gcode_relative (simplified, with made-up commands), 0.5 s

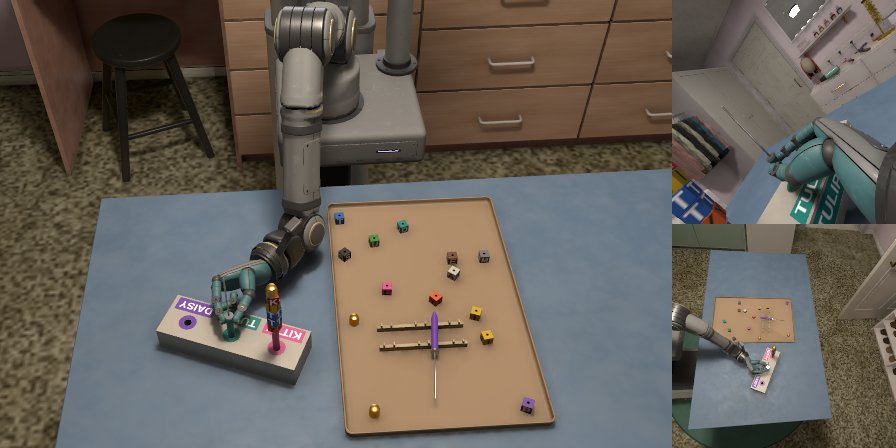R 623 -184 917, 100 -5 -2, -5 -100 0, 0, tips 13 31 104, 13 49 106, 6 38 53. Base. Camera 1356 -87 1852, -70 6 -71, 8 100 0

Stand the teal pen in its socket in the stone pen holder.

G91 G1 X0.0 Y0.0 Z0.0 A0.0 B0.0 C0.0 S4.8
M100 (thumb) -1.9 -11.9 3.1
M100 (index) -2.1 12.9 3.3
